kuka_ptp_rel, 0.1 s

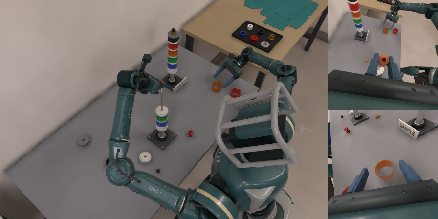R joints 83 79 -107 57 -22 82 -109, 433 -503 64, 28 77 -57, 94 -34 0, 78. L joints 104 21 -64 76 -60 81 -27, 474 -34 403, -2 -74 -67, -100 3 0, 22. Torso joints 264. Base. Camera -38 552 1239, 39 -47 -79, -77 -64 0

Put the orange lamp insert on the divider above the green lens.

R: PTP_REL {A1 -0.03, A2 -0.02, A3 -0.01, A4 -0.06, A5 0.04, A6 0.03, A7 -0.05}
L: PTP_REL {A1 0.19, A2 -0.13, A3 -0.09, A4 0.10, A5 -0.14, A6 -0.03, A7 0.39}
L: GRIP(16.6)
